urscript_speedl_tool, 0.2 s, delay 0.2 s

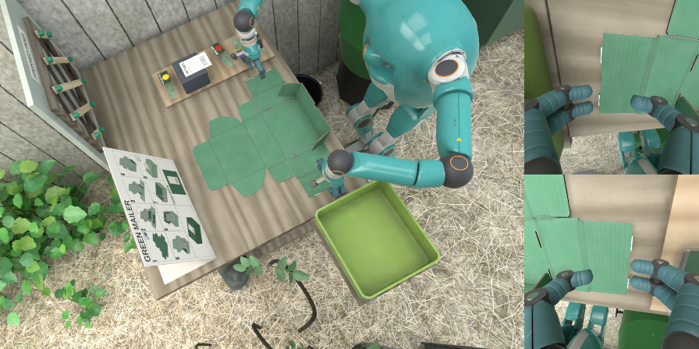R -149 1201 953, 9 98 -16, -46 18 87, 44, tips 0 -31 130, 12 30 131, -12 30 131. L 96 1202 474, -8 99 15, -45 -17 88, 45, tips 0 32 130, 12 -30 131, -12 -30 130. Base. Camera 1254, -10 92 39, 99 11 0

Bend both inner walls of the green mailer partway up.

speedl(in_tool([-0.030, 0.028, 0.084, -0.01, 0.00, 0.07]), a=5) # right
rq_move(165) # right
set_thumb([0.000, 0.000, 0.000]) # right
set_index([0.000, 0.000, 0.000]) # right
set_middle([0.000, 0.000, 0.000]) # right
speedl(in_tool([0.010, 0.001, 0.084, -0.01, -0.01, 0.06]), a=5) # left
rq_move(164) # left
set_thumb([0.000, 0.000, 0.000]) # left
set_index([0.000, 0.000, 0.000]) # left
set_middle([0.000, 0.000, 0.000]) # left
set_base([0.000, 0.000, 0.00])
